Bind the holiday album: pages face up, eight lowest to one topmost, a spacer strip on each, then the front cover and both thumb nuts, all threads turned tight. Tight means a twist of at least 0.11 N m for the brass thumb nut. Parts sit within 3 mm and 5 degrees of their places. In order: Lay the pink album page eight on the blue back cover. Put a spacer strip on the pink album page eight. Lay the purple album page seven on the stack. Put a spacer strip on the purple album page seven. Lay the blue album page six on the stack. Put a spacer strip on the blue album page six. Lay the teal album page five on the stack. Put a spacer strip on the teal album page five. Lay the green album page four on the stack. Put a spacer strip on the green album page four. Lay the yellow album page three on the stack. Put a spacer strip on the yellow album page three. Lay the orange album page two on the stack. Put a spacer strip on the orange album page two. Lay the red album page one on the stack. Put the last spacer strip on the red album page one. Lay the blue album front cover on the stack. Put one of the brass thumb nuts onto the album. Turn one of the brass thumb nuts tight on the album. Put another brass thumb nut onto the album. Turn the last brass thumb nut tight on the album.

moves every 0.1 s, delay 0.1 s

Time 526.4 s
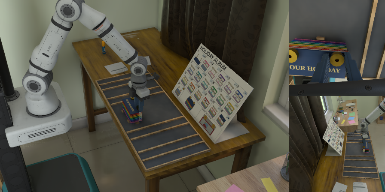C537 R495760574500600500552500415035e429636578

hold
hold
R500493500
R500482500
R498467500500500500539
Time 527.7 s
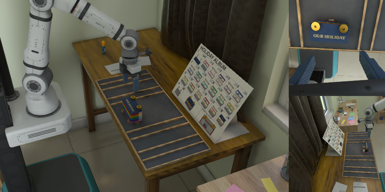C537 R485728574500600500552500414080e403626580

hold
hold
hold
hold
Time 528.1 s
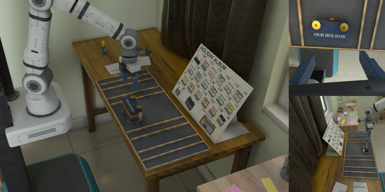C537 R485728574500600500552500414080e403626580

hold
hold
hold
hold
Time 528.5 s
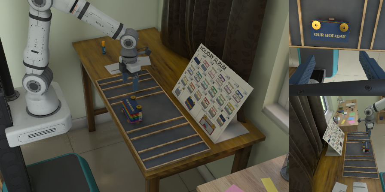C537 R485728574500600500552500414080e403626580

hold
hold
hold
hold
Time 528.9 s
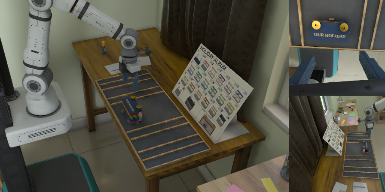C537 R485728574500600500552500414080e403626580

done
